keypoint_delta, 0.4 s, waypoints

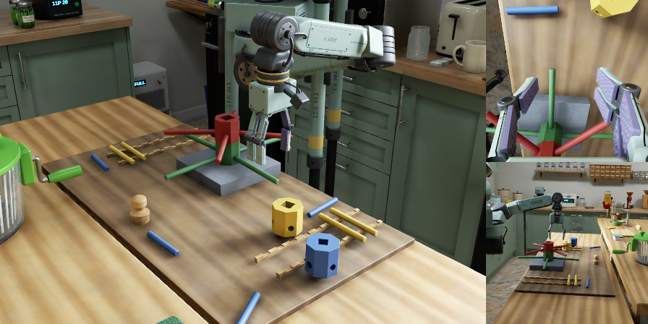R 55 479 1075, -1 100 1, -73 0 -68, 74. Base. Camera 621, 0 43 90, 100 1 0

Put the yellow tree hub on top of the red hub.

R521518397530500455476499537
